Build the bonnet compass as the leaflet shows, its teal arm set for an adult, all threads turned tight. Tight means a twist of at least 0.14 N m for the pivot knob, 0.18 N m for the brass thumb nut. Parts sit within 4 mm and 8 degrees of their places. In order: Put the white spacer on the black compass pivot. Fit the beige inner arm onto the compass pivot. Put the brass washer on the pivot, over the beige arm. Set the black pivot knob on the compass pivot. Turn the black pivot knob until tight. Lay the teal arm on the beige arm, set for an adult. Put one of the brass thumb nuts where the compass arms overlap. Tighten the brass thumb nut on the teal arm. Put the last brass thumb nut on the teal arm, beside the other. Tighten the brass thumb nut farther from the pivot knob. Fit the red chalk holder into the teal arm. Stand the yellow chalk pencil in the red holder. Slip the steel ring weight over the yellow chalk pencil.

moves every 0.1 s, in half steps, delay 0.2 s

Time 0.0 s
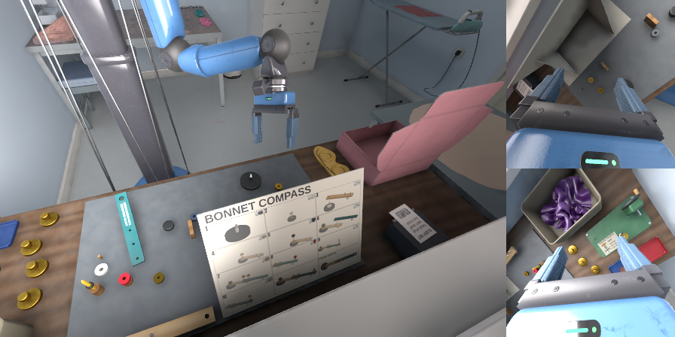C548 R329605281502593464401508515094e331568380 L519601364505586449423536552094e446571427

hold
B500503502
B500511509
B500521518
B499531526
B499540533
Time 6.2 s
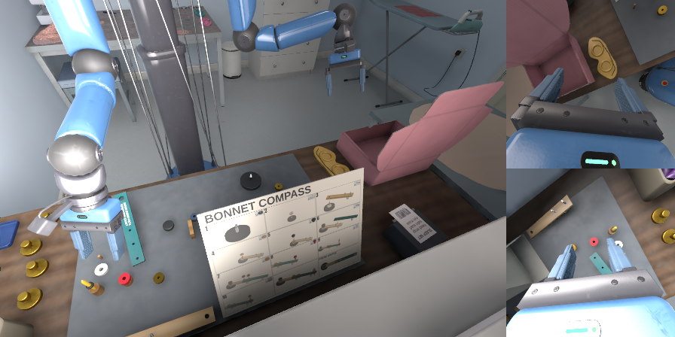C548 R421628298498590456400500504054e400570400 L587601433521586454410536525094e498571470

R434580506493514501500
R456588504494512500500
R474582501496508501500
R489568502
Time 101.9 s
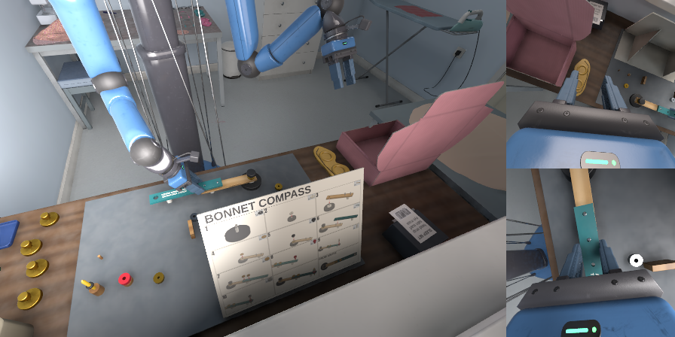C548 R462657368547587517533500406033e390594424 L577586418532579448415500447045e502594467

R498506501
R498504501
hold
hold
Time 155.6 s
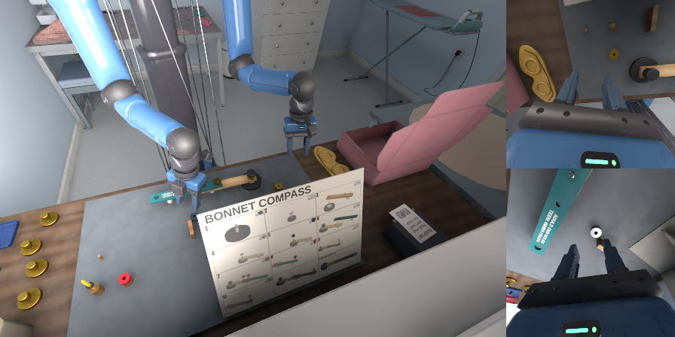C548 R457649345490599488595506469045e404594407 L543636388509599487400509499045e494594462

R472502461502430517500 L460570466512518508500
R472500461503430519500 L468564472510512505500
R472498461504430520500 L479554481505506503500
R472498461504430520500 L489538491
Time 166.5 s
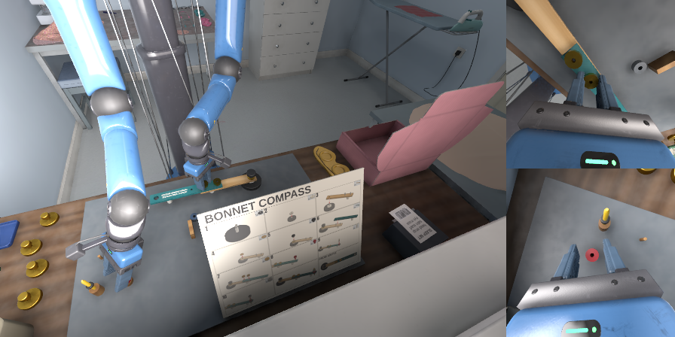C548 R421655293468587462424500564045e408590387 L465656370500600500444500417026e482592447

L498502501500608500510
L500502500500566500507
L500502500501524502500
hold
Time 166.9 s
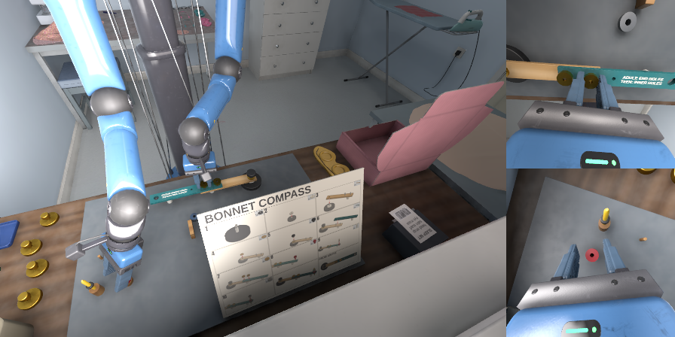C548 R421655293468587462424500564045e408590387 L465656370500600500401500488026e482592448

hold
hold
L498498501500490500500
L500498500500450500500
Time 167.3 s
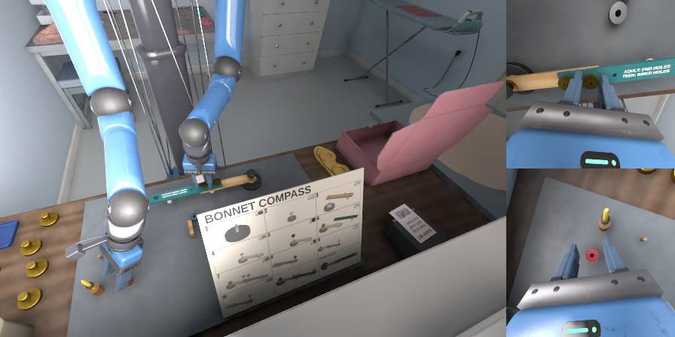C548 R421655293468587462424500564045e408590387 L465656370500600501400500499033e482592448

L500498497500406500500
L500498497500386500500
L500500500500384500500
L500500500500384500500
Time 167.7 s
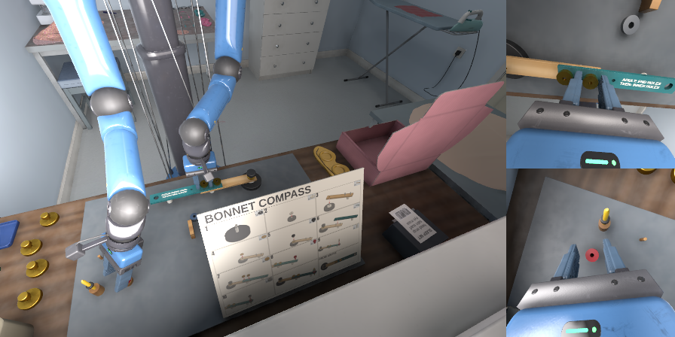C548 R421655293468587462424500564045e408590387 L465656370499600500407500462033e482592448

L500498500500382500500
L500498500502382499500
L500500500502382499500
L500500500500382500500
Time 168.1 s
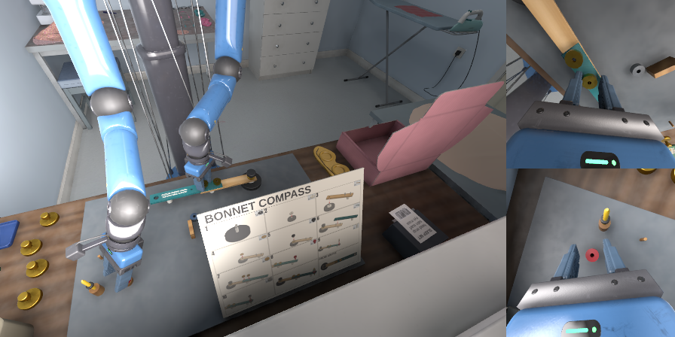C548 R421655293468587462424500564045e408590387 L465656370499600500471499404033e482592448

L500500500500384500500
L500500500500384500500
L498500501500382500500
L500500503500382500500
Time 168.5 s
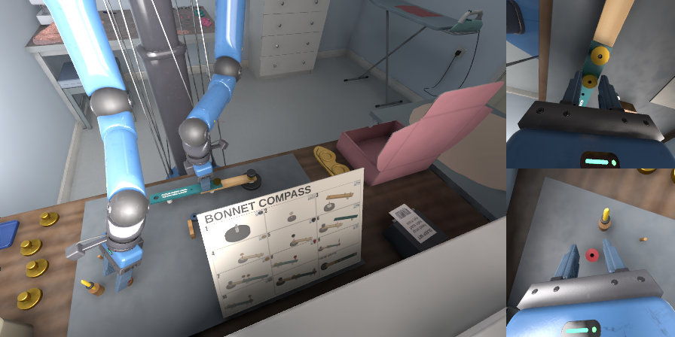C548 R421655293468587462424500564045e408590387 L465656370500600500557500418033e482592448

L500498500500384500500
L500498500501384502500
L500500500501382502500
L500500500500382500500
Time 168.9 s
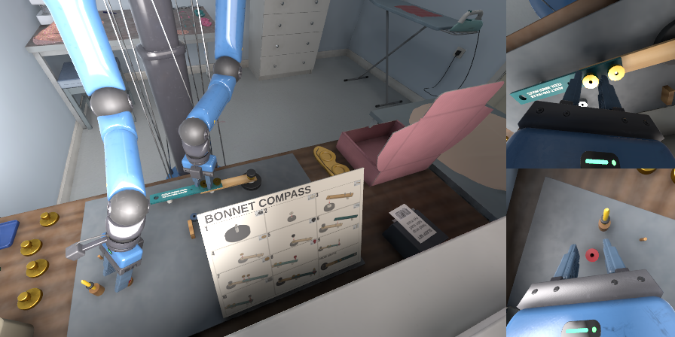C548 R421655293468587462424500564045e408590387 L465656370500600500600500493033e482592448

L500500500500384500500
L500500500500384500500
L500500500500382500500
L500498500500382500500
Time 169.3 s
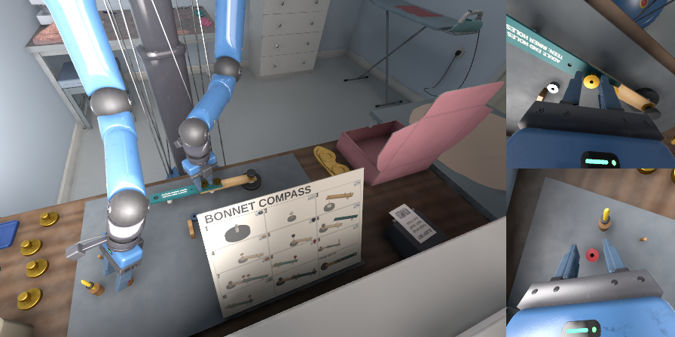C548 R421655293468587462424500564045e408590387 L465656370500600500568500573033e482592448

L500500500500384500500
L500500500500384500500
L498500501500382500500
L498498501500382500500
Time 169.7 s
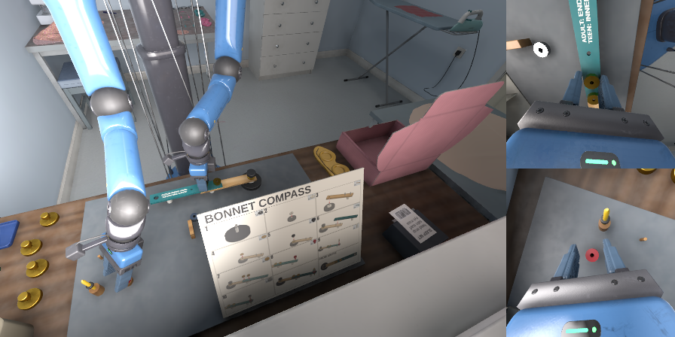C548 R421655293468587462424500564045e408590387 L465656370500600500486500599033e482592448

L501500502500392500489
L501500502500434500500
L500500500500476500500
hold
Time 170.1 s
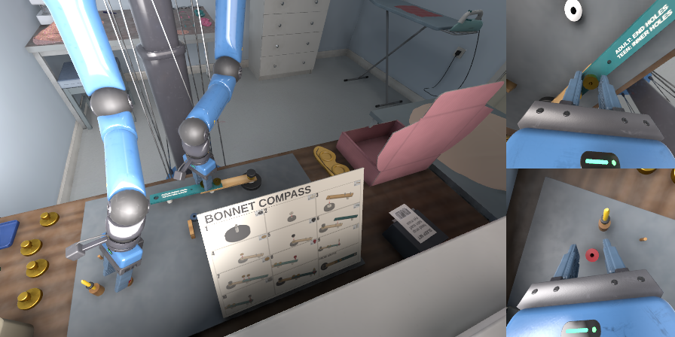C548 R421655293468587462424500564045e408590387 L465656370500600500415500553033e482592448

hold
hold
hold
L500500500500500500492
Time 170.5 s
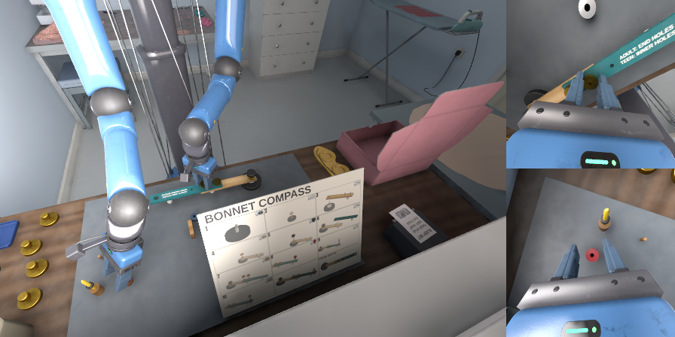C548 R421655293468587462424500564045e408590387 L465656370500600500410500543027e482592448

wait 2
L500500500500550500500
L500502500500600500500
L500502500500616500500
L500502500500618500500
L502502499500618500500
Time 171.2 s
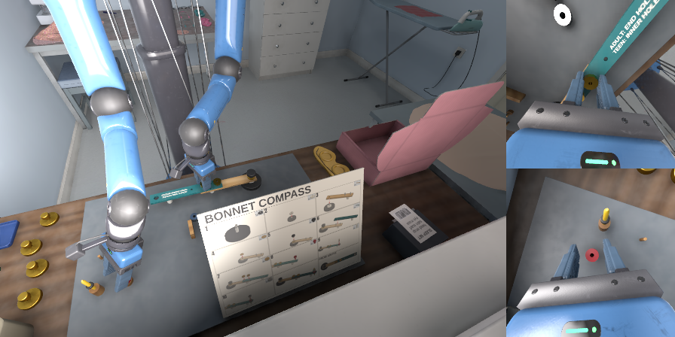C548 R421655293468587462424500564045e408590387 L465656370499600500440500580027e482592448

L502502499500616500500
L502502499497616500500
L502502499497618500500
L502502499499618498500
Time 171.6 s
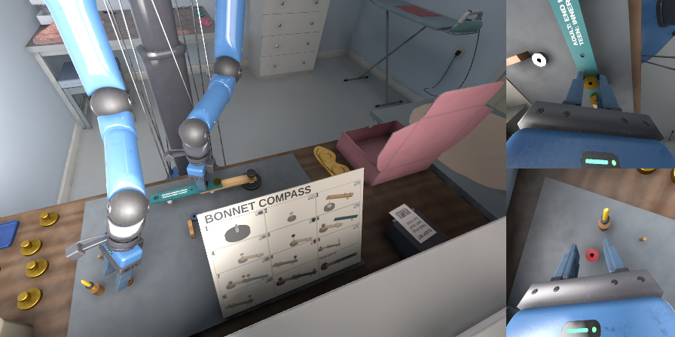C548 R421655293468587462424500564045e408590387 L465656370499600501525499597027e482592447

L500502497499618498500
L500502497498616501500
L500502497498616501500
L499502498500618500500
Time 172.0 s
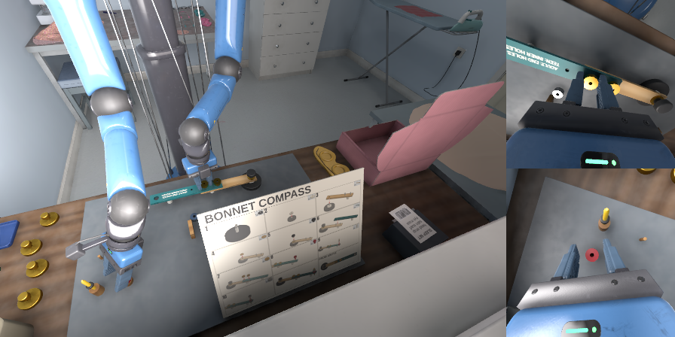C548 R421655293468587462424500564045e408590387 L465656370500600500591500541027e482592448

L499502498499618498500
L499502498499618498500
L499502498500618500500
L497502497500618500500
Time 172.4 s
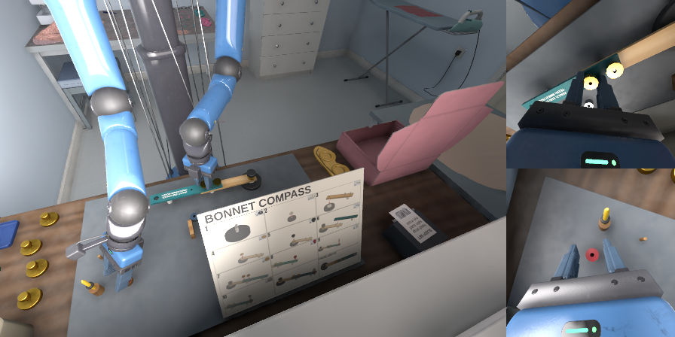C548 R421655293468587462424500564045e408590387 L465656370500600500589500454027e482592448

L497502497498616501500
L496502498498616501500
L497502500498618501500
L497502500498618501500
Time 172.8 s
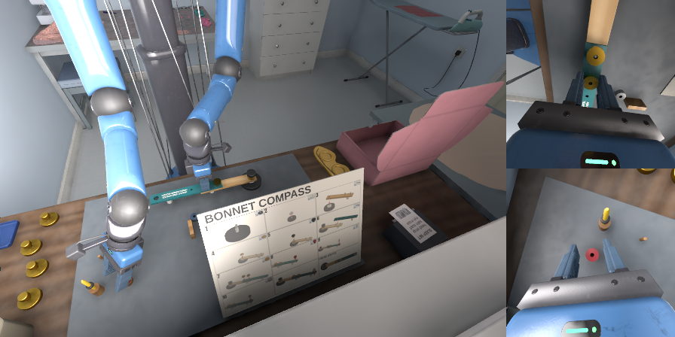C548 R421655293468587462424500564045e408590387 L466656370500600500520501402027e482592447

L497502500500618500500
L497502500500618500500
L497502500500616500500
L498502501500616500500
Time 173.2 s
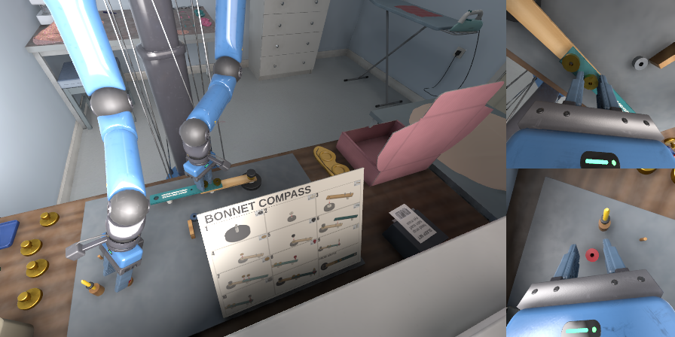C548 R421655293468587462424500564045e408590387 L465656370500600500436500423027e482592448

L498502501500610500510
L498500501500568500505
L498500501500524500500
hold
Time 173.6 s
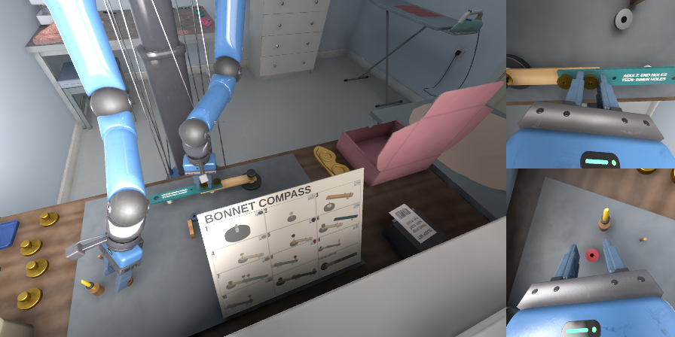C548 R421655293468587462424500564045e408590387 L465656370500600500400500494027e482592448

hold
hold
L500500500500492500500
L500498500500450500500
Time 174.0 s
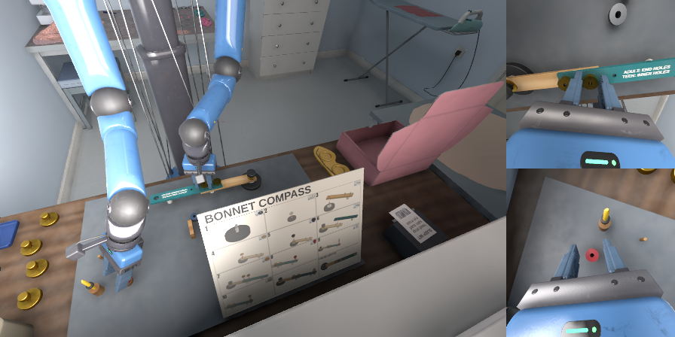C548 R421655293468587462424500564045e408590387 L465656370500600500400500499032e482592448

L500498500500406500500
L500498500500386500500
L500500500500382500500
L500500500500384500500
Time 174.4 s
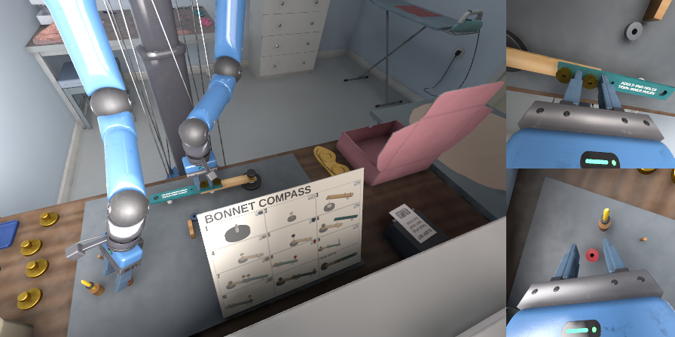C548 R421655293468587462424500564045e408590387 L465656370500600500412500452032e482592448

L500500500500384500500
L500500500500382500500
L500500500501382502500
L501500502501382502500
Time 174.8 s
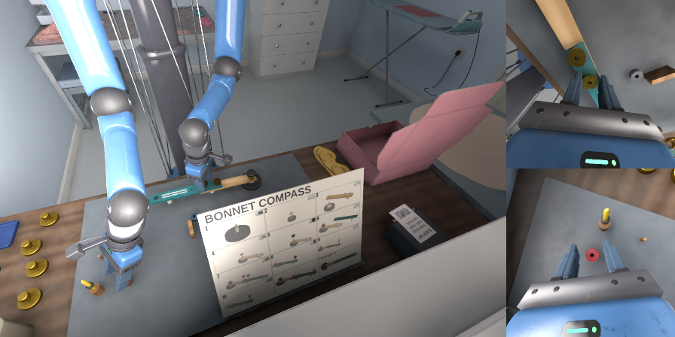C548 R421655293468587462424500564045e408590387 L465656370500600500482500402032e482592448

L500498500500384500500
L500498500502384499500
L500500500500382500500
L500500500500382500500
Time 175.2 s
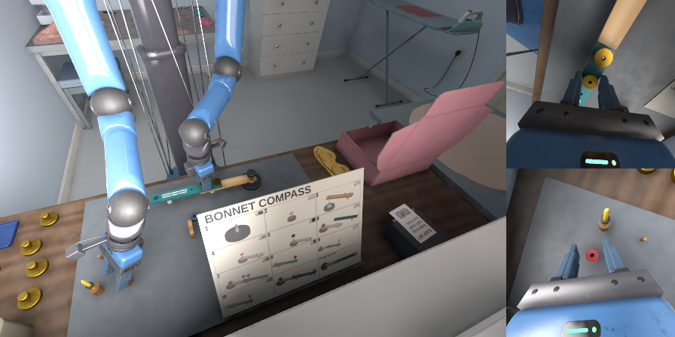C548 R421655293468587462424500564045e408590387 L465656370500600500565500424032e482592448

L498500501500384500500
L498498501500384500500
L501500502500382500500
L500500500501382502500
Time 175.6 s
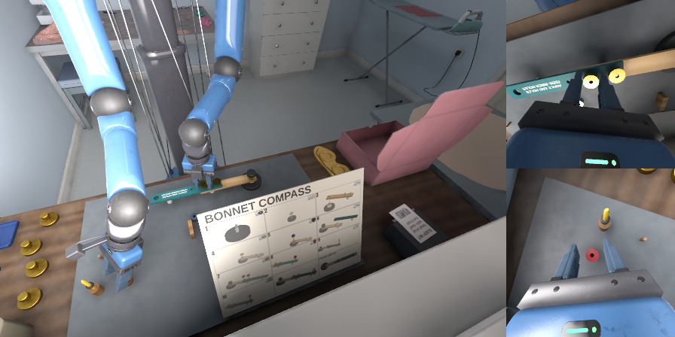C548 R421655293468587462424500564045e408590387 L465656370500600500600500503032e482592448

L500500500501382502500
L500498500500382500500
L500500500500384500500
L500500500500384500500
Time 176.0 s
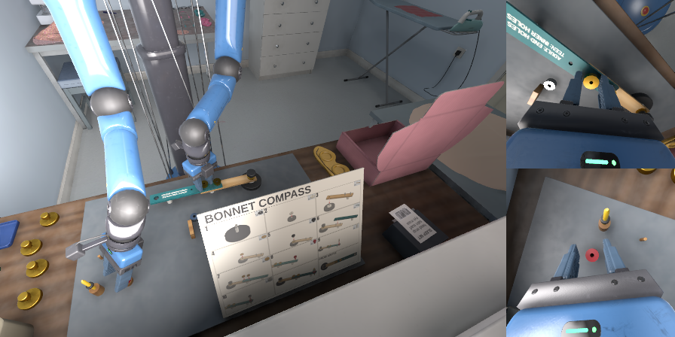C548 R421655293468587462424500564045e408590387 L465656370500600500550500587032e482592448

L500500500500382500500
L500498500500382500500
L500498500500384500500
L500500500500384500500
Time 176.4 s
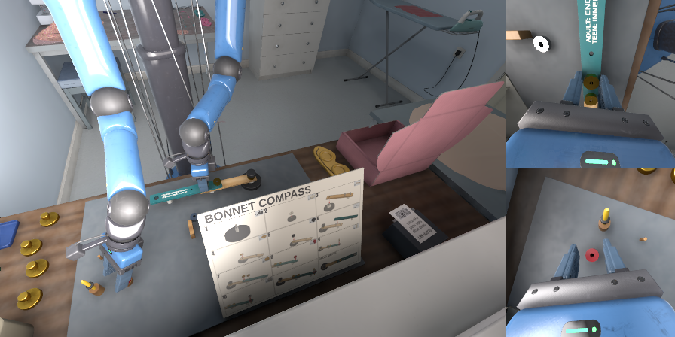C548 R421655293468587462424500564045e408590387 L465656370500600500474500597032e482592448

L498500501500390500490
L498500501500432500500
L500500500500478500500
hold
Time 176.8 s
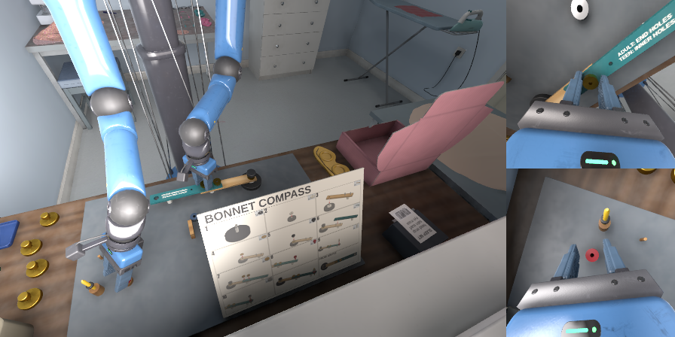C548 R421655293468587462424500564045e408590387 L465656370500600500411500545030e482592448

L501500502500500500500
hold
L500500500500500500493
L500500500500500500504
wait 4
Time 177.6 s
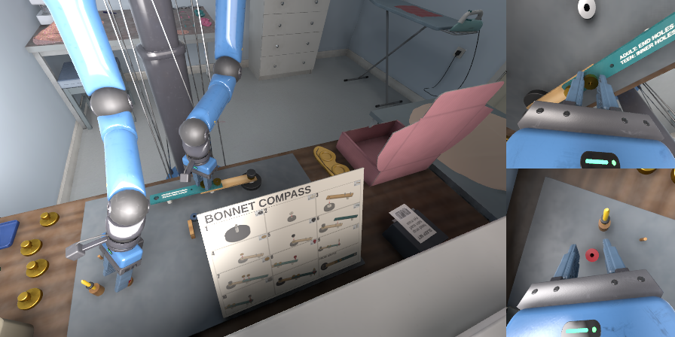C548 R421655293468587462424500564045e408590387 L465656370500600500410500544027e482592448

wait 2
L500502500500550500500
L500502500500600500500
L500502500500616500500
L500502500500618500500
L502502499500618500500
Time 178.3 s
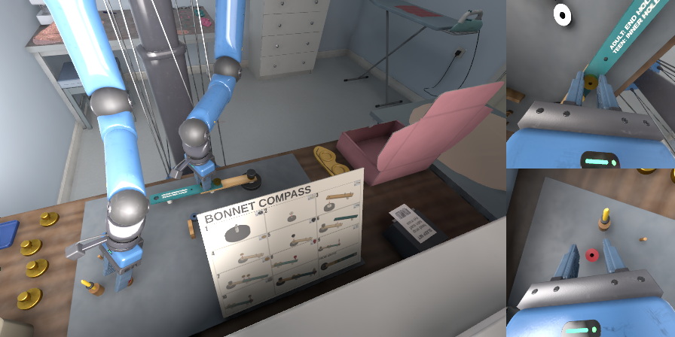C548 R421655293468587462424500564045e408590387 L465656370499600500440500580027e482592447

L502502499498618501500
L502502499497618500500
L502502499497618500500
L502502499500618500500
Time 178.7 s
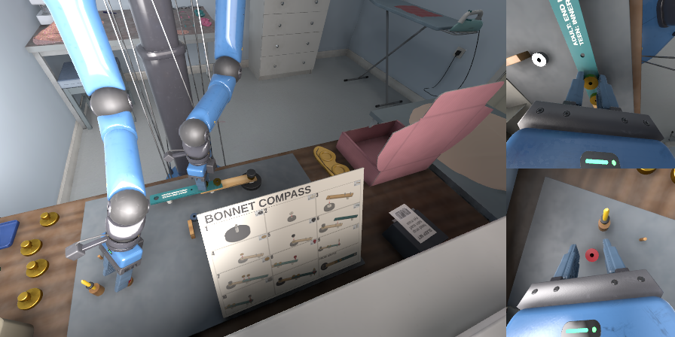C548 R421655293468587462424500564045e408590387 L465656370499600501525500597027e482592447

L502502499500618500500
L502502499500618500500
L499502498499618498500
L499502498497618500500
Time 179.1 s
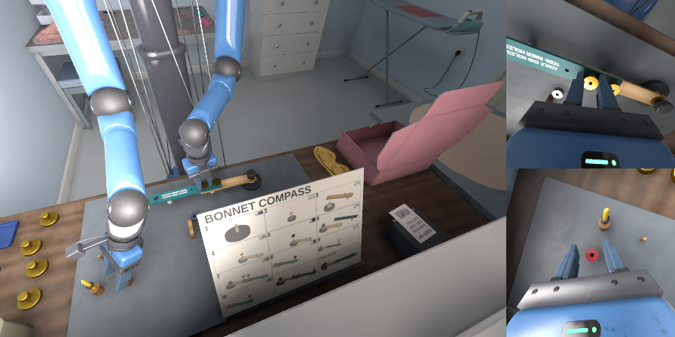C548 R421655293468587462424500564045e408590387 L465656370499600500591500541026e482592448

L499502498498620501500
L499502498500620500500
L499502498500618500500
L499502498500618500500
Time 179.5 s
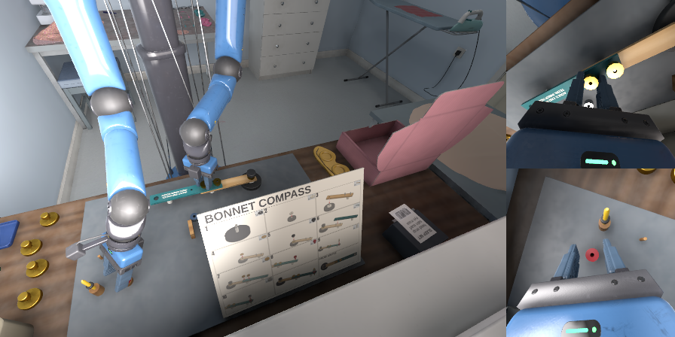C548 R421655293468587462424500564045e408590387 L465656370500600500589500455026e482592448

L497502500500618500500
L497502500500618500500
L497502500500618500500
L498502501498618501500
